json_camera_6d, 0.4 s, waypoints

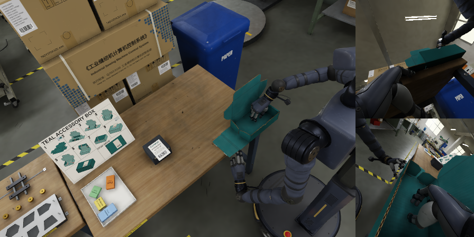R 469 -3 1473, 5 63 78, -88 39 -27, 25, tips 15 27 124, 24 67 125, 6 67 125, -10 40 66, -22 39 60. L 349 216 1449, -3 -70 72, 16 70 69, 96, tips 15 12 123, 23 -105 125, 6 -106 125, -9 -40 66, -22 -39 60. Base. Camera 2047, -14 -60 -79
{"right": {"position": [0.469, -0.003, 1.473], "rotation": [0.474, 0.669, -0.572, -0.879, 0.395, -0.267], "gripper": 0.025, "thumb": [0.015, 0.027, 0.124], "index": [0.024, 0.067, 0.125], "middle": [0.006, 0.067, 0.125], "ring": [-0.010, 0.040, 0.066], "little": [-0.022, 0.039, 0.060]}, "left": {"position": [0.349, 0.216, 1.449], "rotation": [0.987, -0.130, -0.091, 0.157, 0.704, 0.693], "gripper": 0.096, "thumb": [0.015, 0.012, 0.123], "index": [0.023, -0.105, 0.125], "middle": [0.006, -0.106, 0.125], "ring": [-0.009, -0.040, 0.066], "little": [-0.022, -0.039, 0.060]}, "base": [0.000, 0.000, 0.000]}

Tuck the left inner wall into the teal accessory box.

{"right": {"position": [0.471, 0.003, 1.482], "rotation": [0.473, 0.666, -0.577, -0.880, 0.391, -0.271], "gripper": 0.028, "thumb": [0.015, 0.023, 0.125], "index": [0.024, 0.067, 0.125], "middle": [0.006, 0.067, 0.126], "ring": [-0.010, 0.040, 0.066], "little": [-0.021, 0.039, 0.060]}, "left": {"position": [0.343, 0.198, 1.425], "rotation": [0.988, -0.125, -0.086, 0.150, 0.701, 0.697], "gripper": 0.071, "thumb": [0.015, -0.006, 0.125], "index": [0.023, -0.091, 0.125], "middle": [0.006, -0.092, 0.125], "ring": [-0.009, -0.040, 0.066], "little": [-0.021, -0.039, 0.060]}, "base": [0.000, 0.000, 0.000]}
